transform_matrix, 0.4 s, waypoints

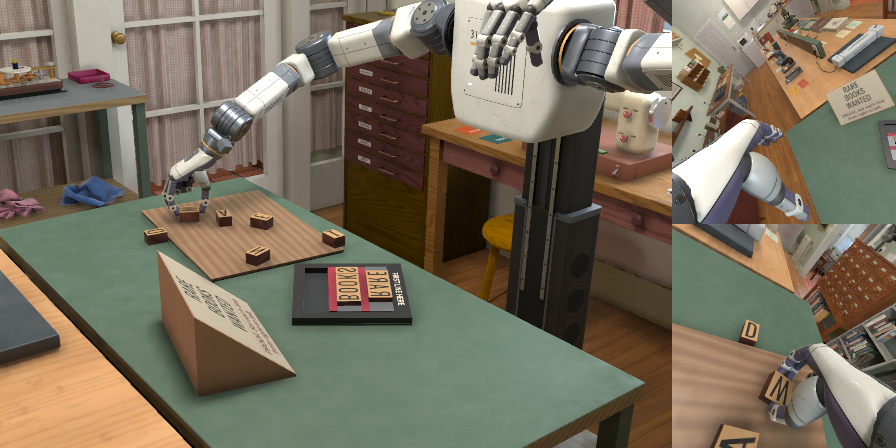R 556 -498 39, 0 0 -100, 87 -48 0, 40, tips 15 18 124, 24 74 125, 6 73 125, -10 40 64, -21 39 58. L 478 346 500, 0 0 -100, -100 0 0, 96, tips 15 12 123, 21 -106 124, 4 -106 125, -13 -107 122, -28 -104 102. Base. Camera 1408 1172 744, -56 -74 -37, -80 60 1
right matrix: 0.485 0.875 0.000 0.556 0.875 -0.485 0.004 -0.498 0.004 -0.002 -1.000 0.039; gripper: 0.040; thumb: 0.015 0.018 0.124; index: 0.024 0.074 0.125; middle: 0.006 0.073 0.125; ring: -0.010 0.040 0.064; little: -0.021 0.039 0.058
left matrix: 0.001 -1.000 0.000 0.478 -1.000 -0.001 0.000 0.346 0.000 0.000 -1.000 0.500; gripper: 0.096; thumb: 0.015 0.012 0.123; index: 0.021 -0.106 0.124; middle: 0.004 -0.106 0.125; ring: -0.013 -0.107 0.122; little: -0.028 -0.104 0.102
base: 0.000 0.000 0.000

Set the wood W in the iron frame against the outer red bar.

right matrix: 0.485 0.875 0.001 0.556 0.875 -0.485 0.004 -0.498 0.004 -0.001 -1.000 0.063; gripper: 0.026; thumb: 0.016 0.025 0.123; index: 0.024 0.071 0.125; middle: 0.006 0.070 0.125; ring: -0.010 0.040 0.061; little: -0.021 0.039 0.055
left matrix: 0.001 -1.000 0.001 0.478 -1.000 -0.001 0.000 0.346 0.000 -0.001 -1.000 0.500
